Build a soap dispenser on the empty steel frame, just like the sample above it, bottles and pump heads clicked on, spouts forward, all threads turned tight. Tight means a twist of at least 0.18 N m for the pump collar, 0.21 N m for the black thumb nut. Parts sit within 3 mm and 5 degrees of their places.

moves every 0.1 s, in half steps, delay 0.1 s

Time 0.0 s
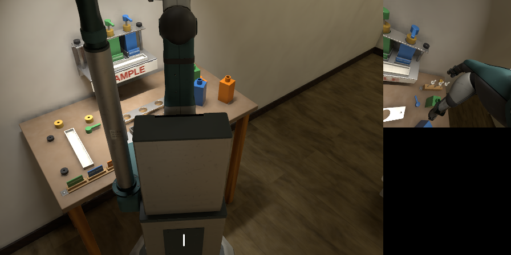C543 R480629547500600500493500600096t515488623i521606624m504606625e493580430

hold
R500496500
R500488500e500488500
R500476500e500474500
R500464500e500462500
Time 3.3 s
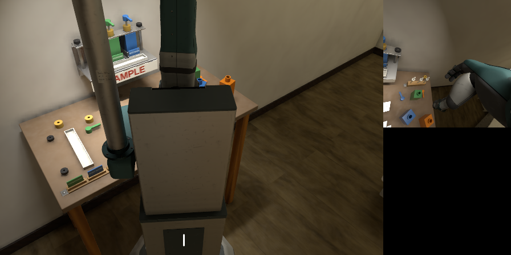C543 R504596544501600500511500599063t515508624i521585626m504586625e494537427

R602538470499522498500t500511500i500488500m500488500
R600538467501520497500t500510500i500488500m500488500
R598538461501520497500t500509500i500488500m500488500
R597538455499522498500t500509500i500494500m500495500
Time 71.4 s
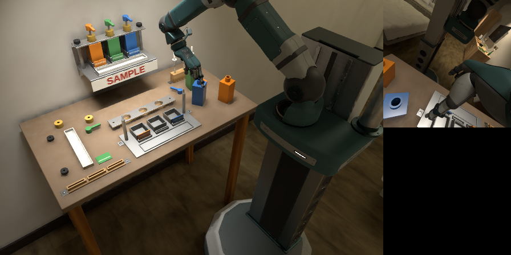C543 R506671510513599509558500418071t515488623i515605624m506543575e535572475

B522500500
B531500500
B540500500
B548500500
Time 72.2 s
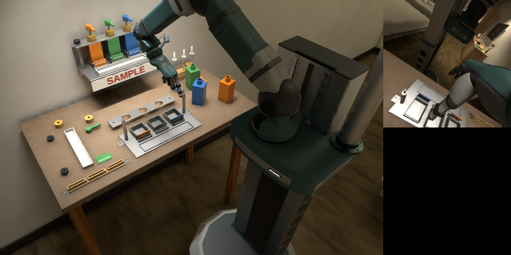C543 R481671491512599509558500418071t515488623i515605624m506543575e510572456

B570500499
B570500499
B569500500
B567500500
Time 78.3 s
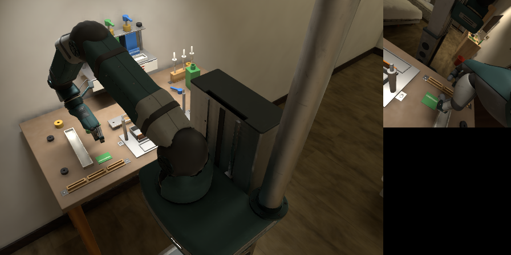C543 R418692442513599509558499418025t515519613i516575613m506544573e441584413

R499552498t500498501i500501500m500500501
R499552498t501504497i501496495m500500499
R499552498t500489499i499511498m500500503
R499550498
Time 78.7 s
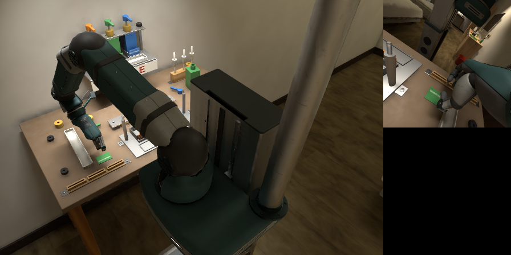C543 R418704442513599509558499418020t516523609i517571609m506544573e439592415

R500544500501500502500i499508501
R500536500
R500526500
R500516500500500500500
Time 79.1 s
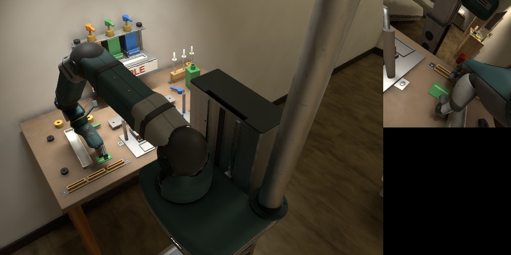C543 R418714442513599509558500419031t516515608i516579608m506544574e437599416

R500508500
R500504500
hold
hold
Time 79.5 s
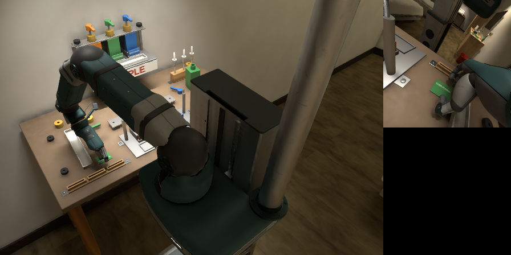C543 R418716442513599509558500419031t516515608i516579608m506544574e436601417

hold
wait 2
R502512499
R503524501
R501522502498498501500
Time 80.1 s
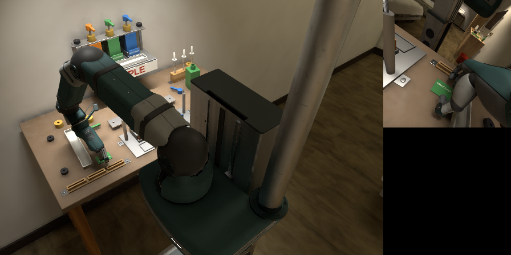C543 R418718442513599509558500418031t516515608i516579608m506544574e436601417

R501514502
R502512499
R500510500
hold
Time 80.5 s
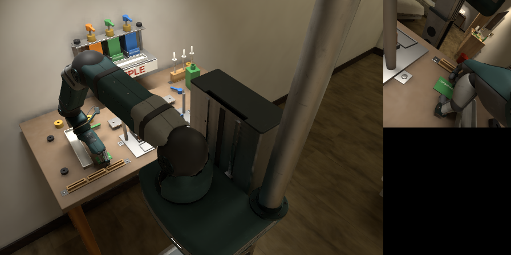C543 R418721442513599508559499419031t516515607i516579608m506544574e436605418

hold
R500502500
Rt499499501
Rt500503499i501495499
Rt500504499
hold
Rt500505500i500495500
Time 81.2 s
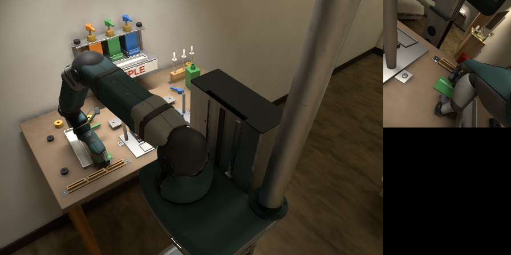C543 R418722442512599509559500419027t516518607i517575608m506544574e436605418

Ri500495500
Rt501503500i501495500
Rt500498500i500499500
Rt500501499i500498499m500500498
Rt500502499i500497499m500500497
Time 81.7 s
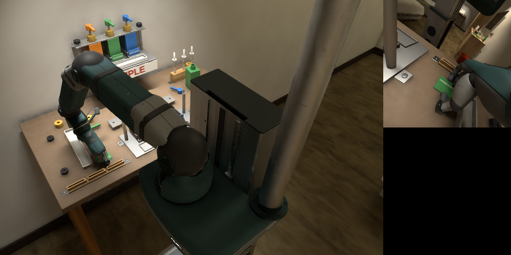C543 R418722442512599509559500419022t516520607i517571608m506544574e436605418

Rt500503499m500500497
Rt500504499i500496499m500500497
Ri501495499m500500497
Rm500500497
Rt500503499m500500497
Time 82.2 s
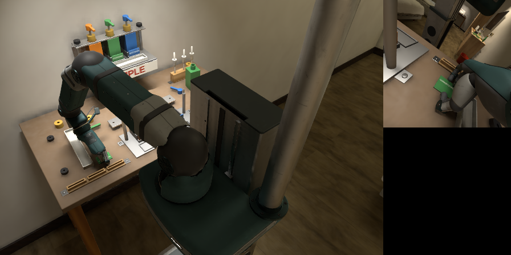C543 R418722442512599508559500419021t517521607i517571608m506544570e436605418

R500496500
R500488500m500500497
R500484500
R502486499
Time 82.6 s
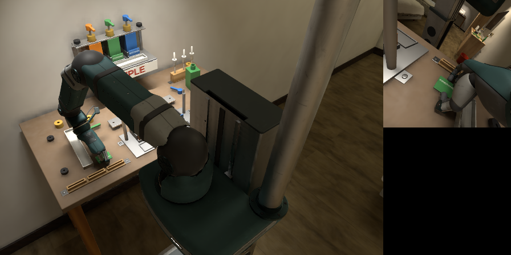C543 R418720442512599509559500419021t517521607i517571608m506544567e436604418

R500486500
R500484500
R499486498
R499490498
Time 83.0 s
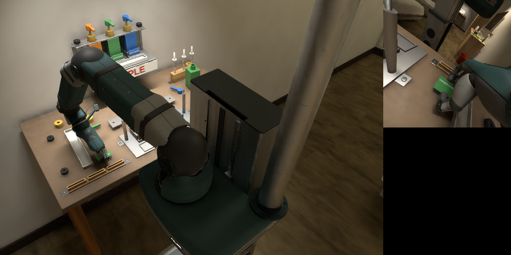C543 R418717442512599509559500419021t517521607i517571608m506544565e437601417

R500494500
hold
hold
R500498500
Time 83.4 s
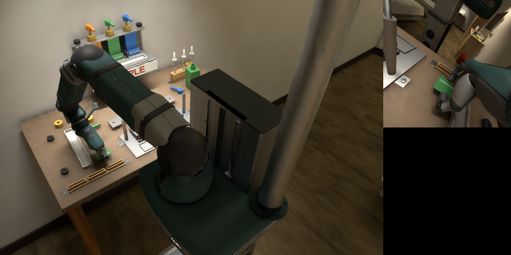C543 R418716442512599509559500419021t517521607i517571608m506544565e437600417

hold
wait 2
R502484499503502501500
R502472499507506500500
R499478498515514498500
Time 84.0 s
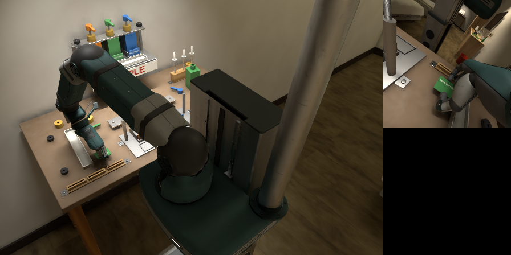C543 R418714442512599509558500419021t517521607i517571608m506544565e437599417

R498492497521522496500
R498498497524526497500
R499496498525528498500
R501496497523530499500
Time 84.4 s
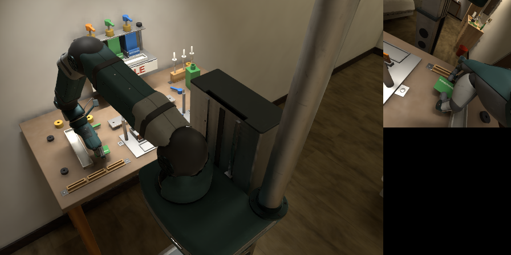C543 R418711442516596521546511412021t517521607i517571608m506544565e438593414

R501498497523530499500
R499498498522530500500
R499496498522530500500
R500498500521532503500
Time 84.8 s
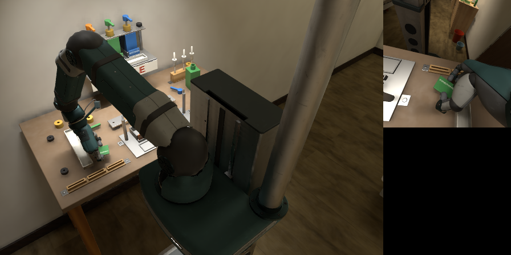C543 R418711442523592533525527407021t517521607i517571608m506544565e438588412

R500498500521532503500
R500498500518532503500
R500498500518532503500
R500498500518532505500
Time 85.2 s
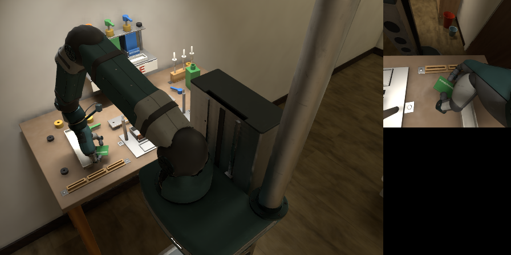C543 R418710442531586540502542409021t517521607i517571608m506544565e439585411

R500496500518532505500
R500496500516532506500
R498498501516534506500
R499498503513534506500
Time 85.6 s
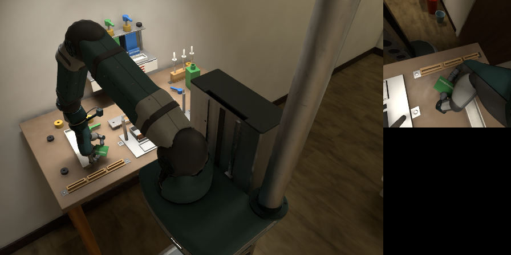C543 R418709442538582543479553418021t517521607i517571608m506544565e441581410

R499498503513534506500
R498496501513534509500
R500496500513534509500
R500496500513534509500
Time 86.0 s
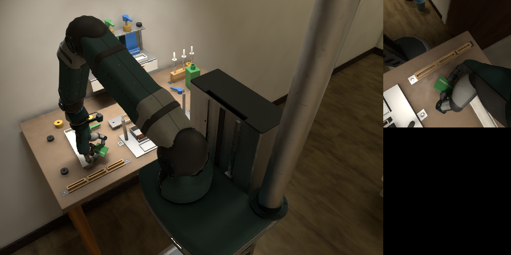C543 R418709442545580540457559432021t517521607i517571608m506544565e442578409

R501498502511534510500
R498498501511534510500
R499498498509534511500
R500498496509534511500
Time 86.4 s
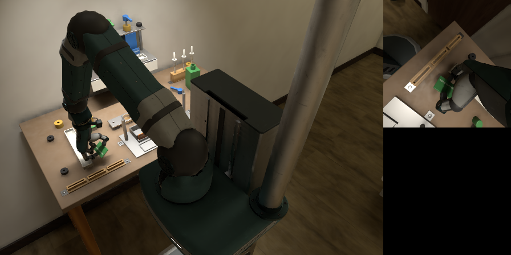C543 R418708442549580535437560451021t517521607i517571608m506544565e444575408

R501498494508534512500
R501498494509534513500
R501498494509534513500
R501500494506534513500
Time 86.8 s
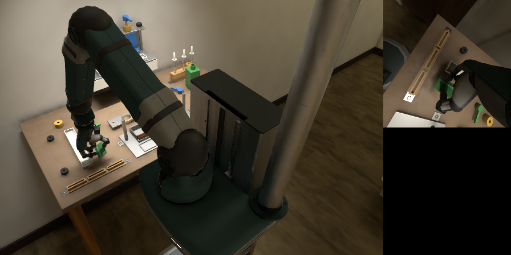C543 R418708441551582527422557474021t517521607i517571608m506544565e446572407

R501500494506534513500
R500500493505534516500
R500498493505534516500
R501498494504534517500
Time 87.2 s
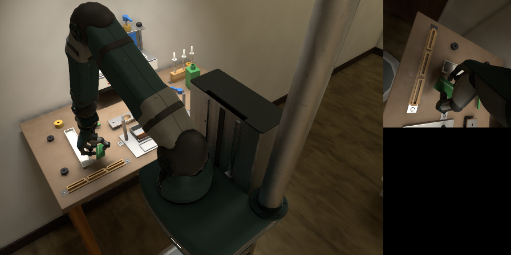C543 R418708439548586518413549498021t517521607i517571608m506544565e448570406

R502498496504534517500
R503500493504534517500
R503500493502532518500
R503498493502532518500
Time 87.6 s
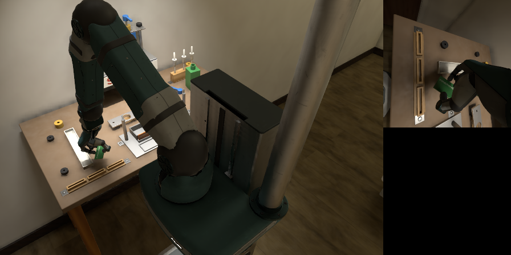C543 R418708437540591509410538522021t517521607i517571608m506544565e449568406

R503498493500532519500
R503500493500532519500
R506500494500532519500
R506500494499532520500
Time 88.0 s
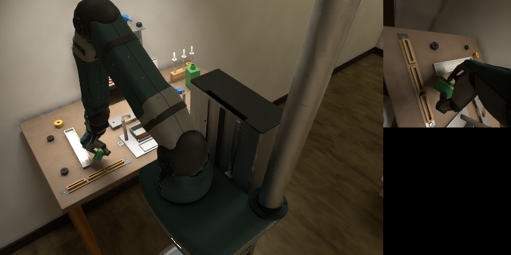C543 R418708436529596501414525544021t517521607i517571608m506544565e451567406

R505500492499532520500
R505500492500530522500
R506500494500530522500
R506500494498530523500
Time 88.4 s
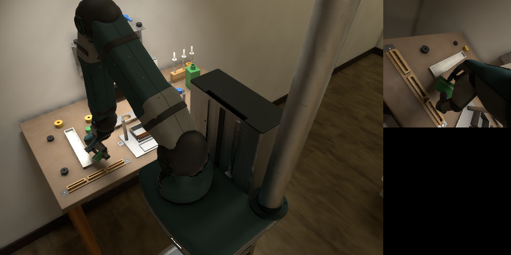C543 R419708434513599495424513564021t517521607i517571608m506544565e451566406

R505500492495530522500
R505502482495526522500
R504504473497522521500
R507510462497510514500
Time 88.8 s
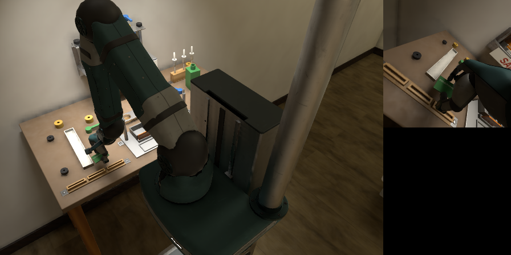C543 R419708432495600492438503579021t517521607i517571608m506544565e451568407

R505512456499498506500
R502510463501494502500
R502506473500494500500
R500504486
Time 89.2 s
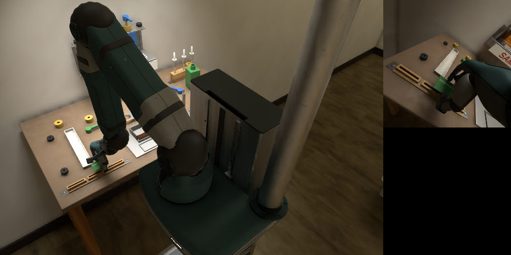C543 R420710424488599491440500580021t517521607i517571608m506544565e447570406

hold
hold
hold
B496500500
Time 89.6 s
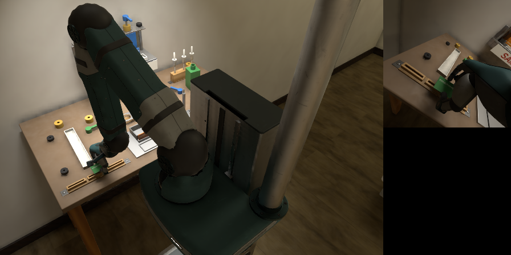C543 R420711422489599491439500579021t517521607i517571608m506544565e446571406

B485500500
B470500500
B456500500
R504498502 B448500499
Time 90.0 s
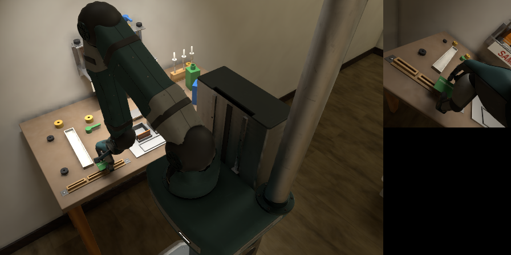C543 R426711427489599491439500579021t517521607i517571608m506544565e451571410

B444500499
B447500500
B455500500
B467500500
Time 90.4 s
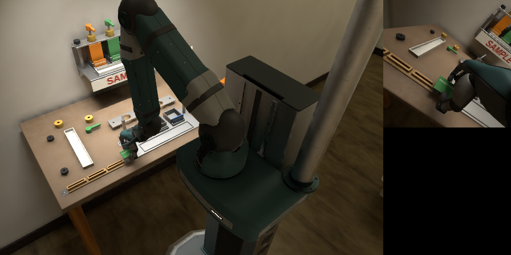C543 R445710442488599491439500579021t517521607i517571608m506544565e470571424

B482500500
hold
hold
hold
